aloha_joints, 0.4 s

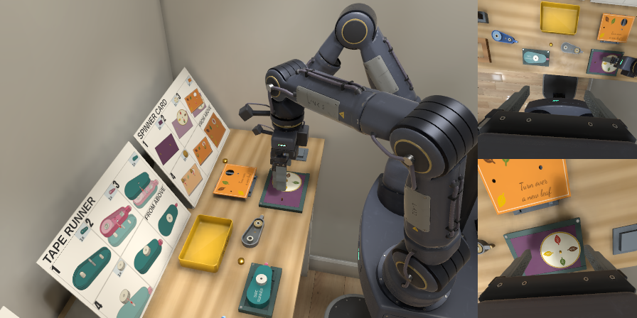R joints -16 37 -23 112 -11 32 15, 426 -220 51, 1 1 -100, -14 -99 -1, 106. L joints -36 15 0 95 -16 83 40, 371 67 324, 0 0 -100, 0 -100 0, 110. Torso joints 512. Base. Camera 257 795 955, 23 -74 -63, -97 -25 -5
[-0.626, 0.264, 0.000, 1.650, -0.284, 1.444, 0.693, 1.00, -0.275, 0.640, -0.399, 1.956, -0.199, 0.566, 0.256, 0.97, 0.512, 0.000, 0.000, 0.000]

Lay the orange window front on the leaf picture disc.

[-0.626, 0.264, 0.000, 1.650, -0.284, 1.444, 0.693, 1.00, -0.255, 0.830, -0.317, 1.534, -0.163, 0.815, 0.205, 0.97, 0.512, 0.000, 0.000, 0.000]
